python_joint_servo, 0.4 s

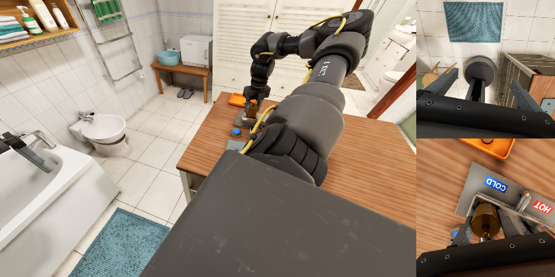R joints 29 110 -51 90 -70 17 125, 237 -738 85, 0 0 -100, -71 -71 0, 51. L joints 151 -6 -135 100 -26 52 -158, 457 9 285, 0 0 -100, 0 -100 0, 110. Torso joints 705. Base. Head -59 46. Camera 92 -70 542, 36 -60 -72, -86 -52 0
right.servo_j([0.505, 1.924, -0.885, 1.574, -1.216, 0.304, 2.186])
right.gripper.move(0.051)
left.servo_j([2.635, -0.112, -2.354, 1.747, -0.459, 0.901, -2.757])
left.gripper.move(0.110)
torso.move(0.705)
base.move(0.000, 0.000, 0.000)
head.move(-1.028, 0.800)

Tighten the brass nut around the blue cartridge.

right.servo_j([0.507, 1.923, -0.885, 1.573, -1.218, 0.305, 2.201])
right.gripper.move(0.078)
left.servo_j([2.634, -0.112, -2.354, 1.746, -0.459, 0.902, -2.757])
